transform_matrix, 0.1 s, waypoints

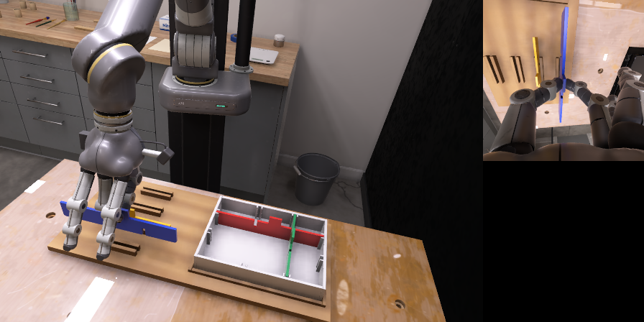R 637 -95 991, 11 -3 -99, 96 -25 12, 0, tips 0 -12 175, 30 105 172, 0 9 177, -30 104 172. Camera 1107 81 1455, -81 8 -58, 3 100 9
matrix: 0.257 0.960 0.111 0.637 0.966 -0.255 -0.030 -0.095 0.000 0.115 -0.993 0.991; gripper: 0.000; thumb: 0.000 -0.012 0.175; index: 0.030 0.105 0.172; middle: 0.000 0.009 0.177; ring: -0.030 0.104 0.172

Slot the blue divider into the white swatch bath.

matrix: 0.243 0.964 0.111 0.639 0.970 -0.242 -0.027 -0.058 0.001 0.114 -0.993 1.012; thumb: 0.000 0.013 0.162; index: 0.030 0.098 0.175; middle: 0.000 -0.029 0.152; ring: -0.030 0.095 0.176
